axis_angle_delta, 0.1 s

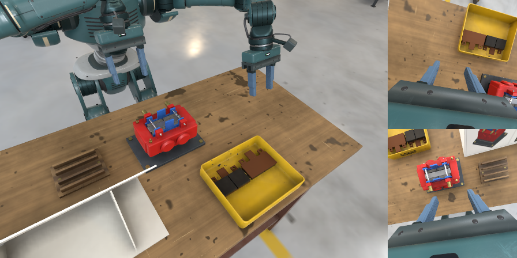R 386 -60 1094, 33 0 -94, 0 -100 0, 70. L 565 283 1044, 37 1 -93, 0 -100 -1, 60. Base. Camera 911 -232 1480, -53 41 -74, 55 83 7

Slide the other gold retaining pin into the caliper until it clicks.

done
